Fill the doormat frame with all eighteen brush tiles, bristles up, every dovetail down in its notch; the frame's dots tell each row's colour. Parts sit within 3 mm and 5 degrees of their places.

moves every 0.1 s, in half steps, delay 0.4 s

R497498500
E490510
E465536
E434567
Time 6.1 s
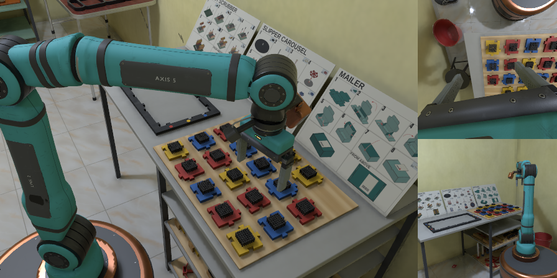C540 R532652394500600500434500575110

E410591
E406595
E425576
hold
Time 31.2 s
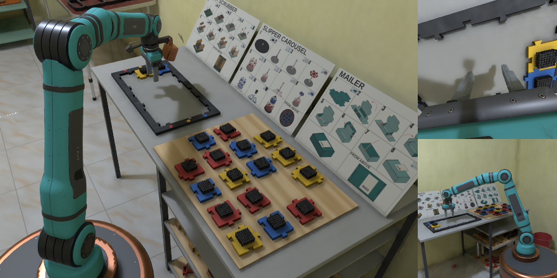C540 R446710594500600501450499586058

R564498341
R566498342499502497500
R566498342
R566496342
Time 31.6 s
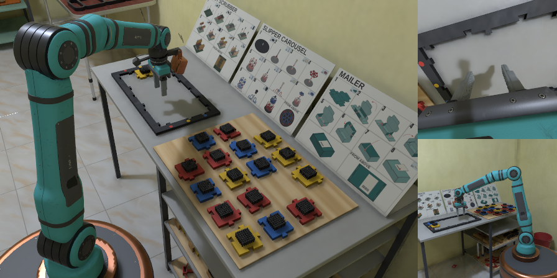C540 R457710567499600501450499587058

R565496341
R565498341
R565498341
R565498341498502499500
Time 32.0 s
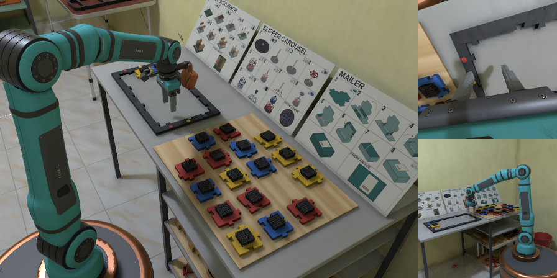C540 R468710540500600501451499587058

R566496342
R566498342
R566498340
R566498340
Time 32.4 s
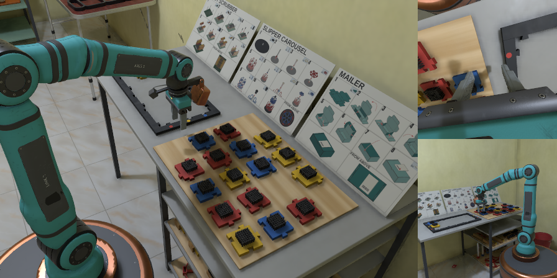C540 R478710516500600501451499587058

R566496340
R566498343
R566496343
R565498342496502498500
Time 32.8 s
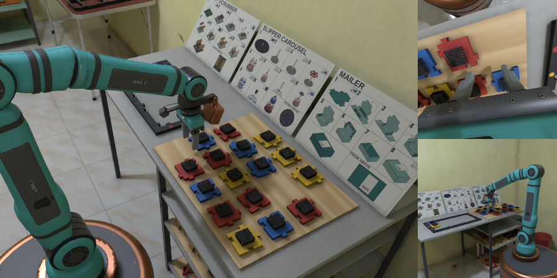C540 R489710490500600501452499587058

R563498345
R559498355
R553500372
R546504389
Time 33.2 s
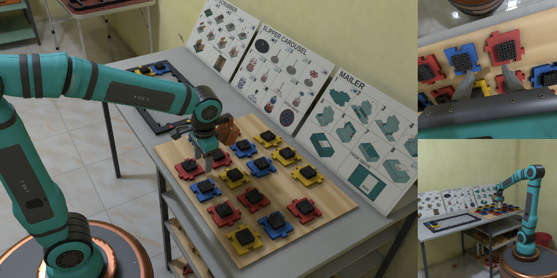C540 R501710460500600502452498587058

R537508411
R527512433
R519512456
R511508476
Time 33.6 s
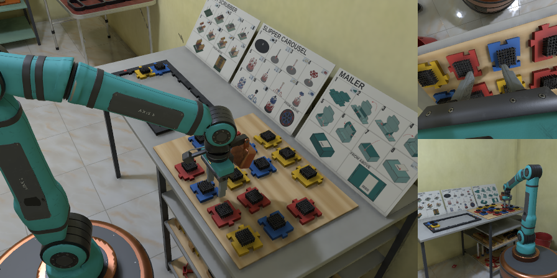C540 R511711436500600501452499588058

hold
hold
hold
hold
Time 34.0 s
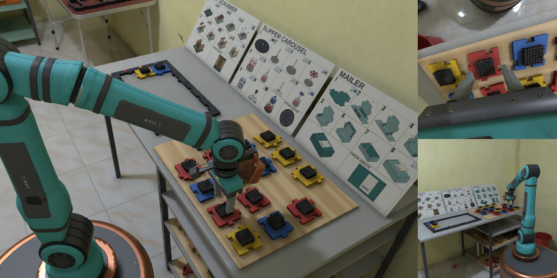C540 R516713425500600501452499588058

hold
hold
R497498501
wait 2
R496518503
R498534504
R498542504
R497536501
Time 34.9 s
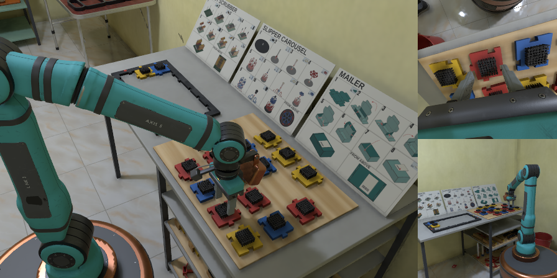C540 R516713424500600500452500588058

R498520499
hold
hold
R497500501500500500460
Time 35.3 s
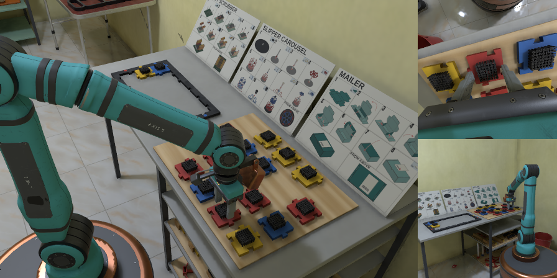C540 R516719425500600500452500588058

R497498501500500500460
R497498501500500500460
R497498501500500500490
R498498499500500500490
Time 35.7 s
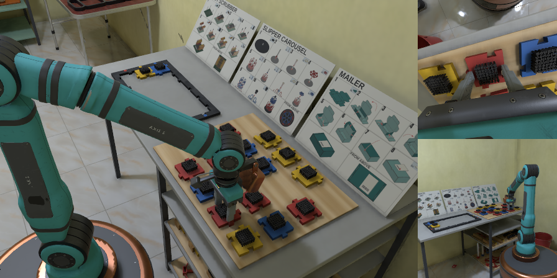C540 R516721424500600500452500588058

R498498499500500500490
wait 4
R496474503
R493452508500502500500
R478434536500504500500
R462432570500508500500
R444446606500512500500
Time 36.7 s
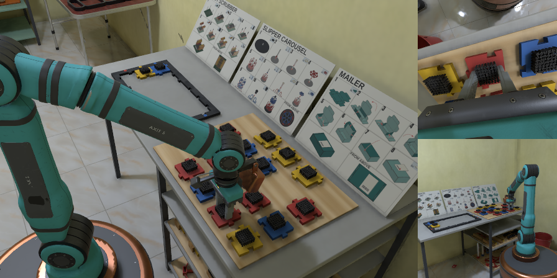C540 R516721425500600500452500588041

R432466629500518500500
R425484639502522501500
R423492645502528501500
R422496645502532501500
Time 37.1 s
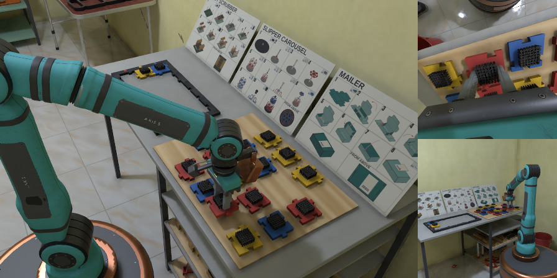C540 R513712430500600500454500589041

R421498646502536501500
R421498645504538501500
R422498643504538501500
R423498644504538501500
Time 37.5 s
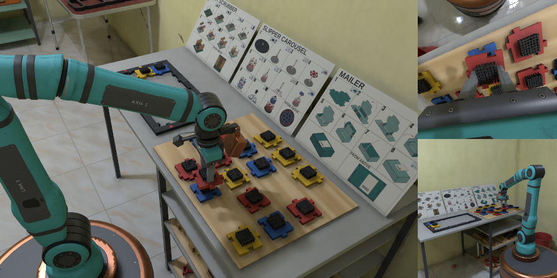C540 R502708452500600499465501594041

R422500645502538500500
R422500646502538500500
R423498646502538502500
R423498645502538502500
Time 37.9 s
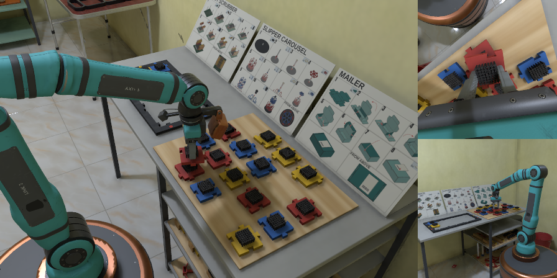C540 R489708477500600499487501599041

R423498646502538502500
R422500645502538502500
R422500645502538502500
R423498645502538501500
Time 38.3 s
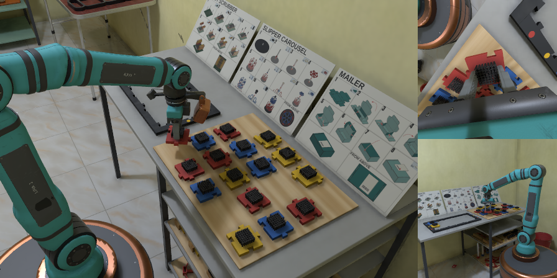C540 R476708502501600499509501600041

R423498645503538501500
R424498646503538501500
R423500645501538502500
R424500647501538502500
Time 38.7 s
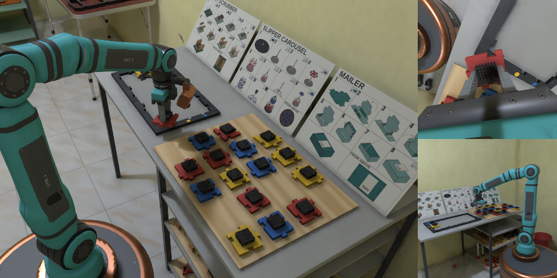C540 R465708523501600499528500596041

R424500646501538502500
R422498645503538501500
R424498644503538500500
R424498645501538502500
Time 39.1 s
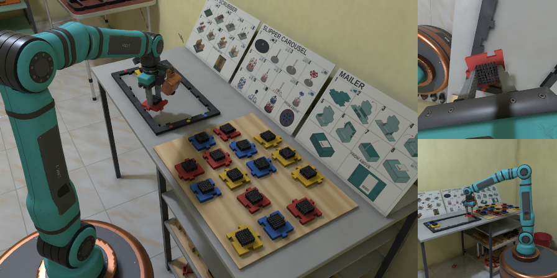C540 R450708551501600500552500586041

R425500644501536501500
R425500643501532501500
R425502641502526501500
R430506633502520501500
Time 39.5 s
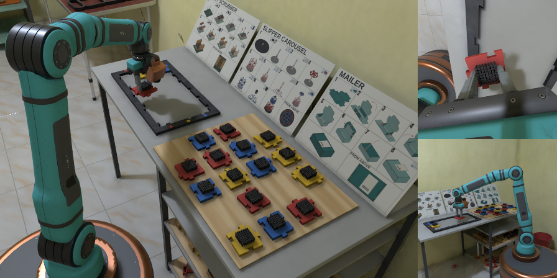C540 R437708576501600500569500572041

R437514619502516501500
R449526596
R463536571502506501500
R480542541
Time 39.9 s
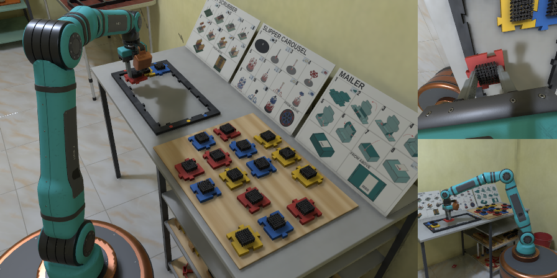C540 R424708601501600499582500557041

R492540518
R498528503
hold
hold
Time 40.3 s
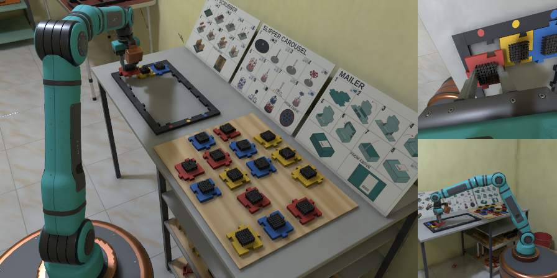C540 R415712619500600499586500551041

hold
hold
hold
hold
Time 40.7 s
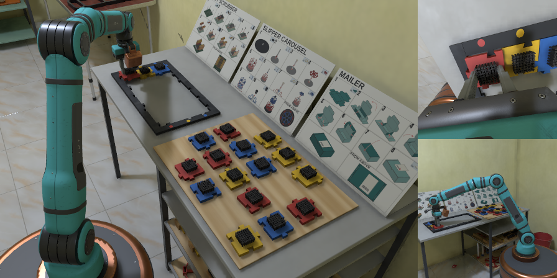C540 R414718621500600500586500551041

R502496497
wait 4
R499498497
R501500498
R501504498
R501508498
R499510497
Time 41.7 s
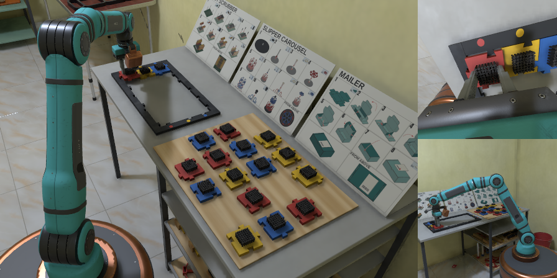C540 R414718621500600500586500551041

R499510497
R499512497
R501512498
hold
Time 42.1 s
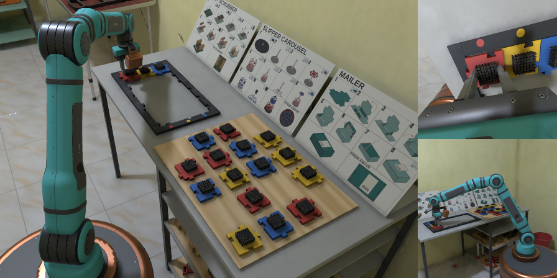C540 R414719621500600500586500551041

hold
R499500497
hold
hold
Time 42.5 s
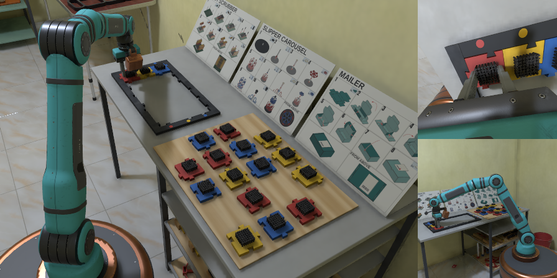C540 R414722621500600500586500551041

R499496497
hold
hold
hold
R501496498500500500517
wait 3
R499492497
R500472496
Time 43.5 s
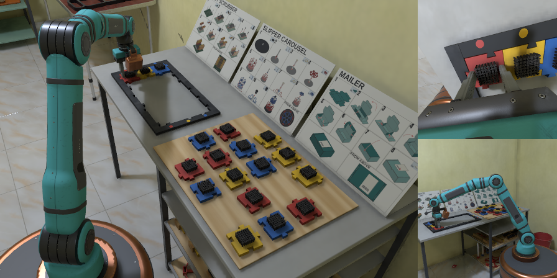C540 R414722621500600500586500551058

R505452484
R524438451
R543438414
R559454379
R569472359
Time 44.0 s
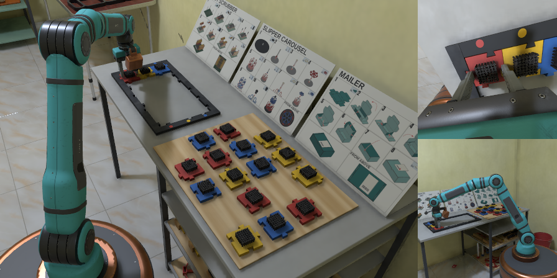C540 R414720621500600500586500551058

R574488351
R576494347
R577496346
R577496346500502500500
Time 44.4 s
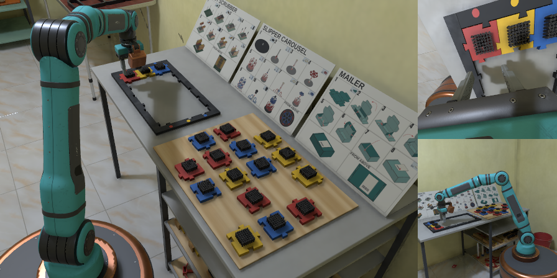C540 R420712610500600500586500551058

R577498346
R576498345
R577498346
R577498346
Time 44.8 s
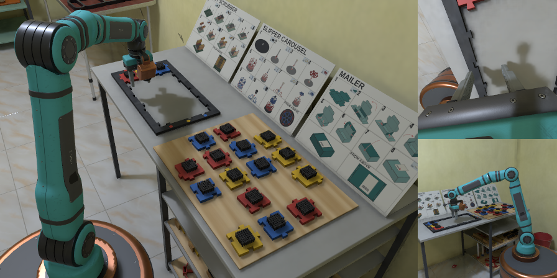C540 R433710584500600500586500551058

R577498346499502497500
R577498346
R577498346
R578498346
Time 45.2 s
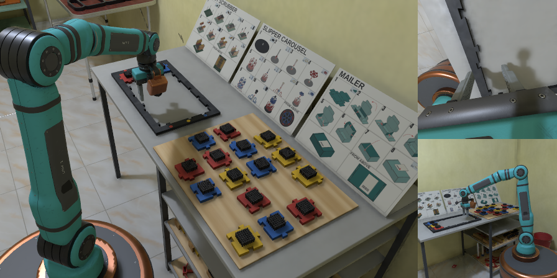C540 R446710558499600501587500550058

R578498346
R578498346497502498500
R578498346
R577498346
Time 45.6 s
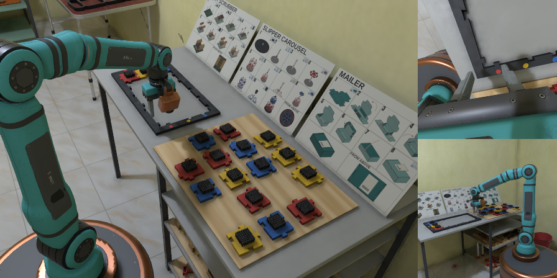C540 R461711529499600501587500549058

R577498346
R575496347
R575498347
R576498350498502499500
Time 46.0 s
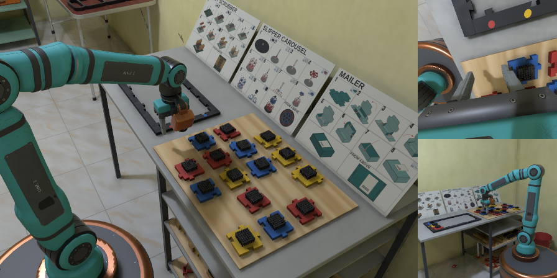C540 R473710506499600501587500549058

R572498357
R565500369
R557504387
R549506406
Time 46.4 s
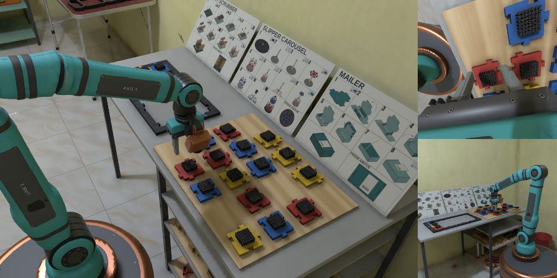C540 R487711477499600501587500549058

R536512429
R525514450
R513510471
hold
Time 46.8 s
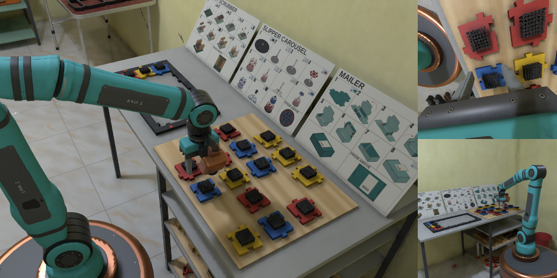C540 R497711458499600502588500548058

hold
hold
hold
hold
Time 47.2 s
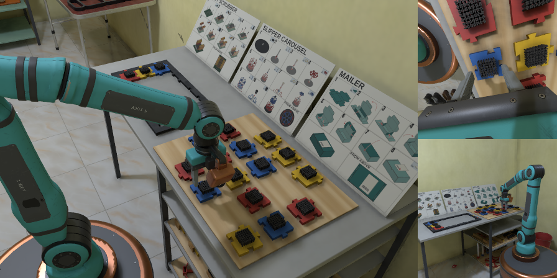C540 R502713448499600501588500548058

hold
R497500501
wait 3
R499516502
R499534502
R499542502
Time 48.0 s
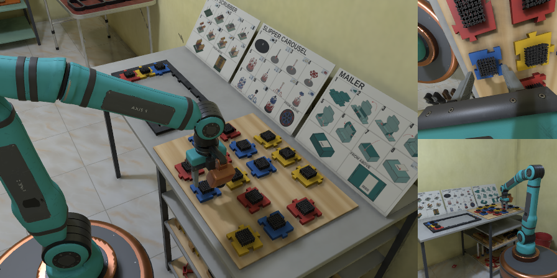C540 R502714448500600500588500548058

R497536501
R497520501
hold
hold
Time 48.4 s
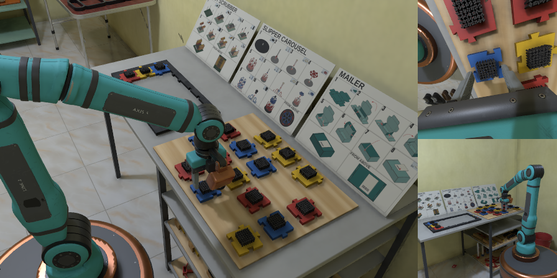C540 R502716448500600500588500548058

R498498499498502499460
R498498499498502499460
R498498499500500500460
R498498499501500498490
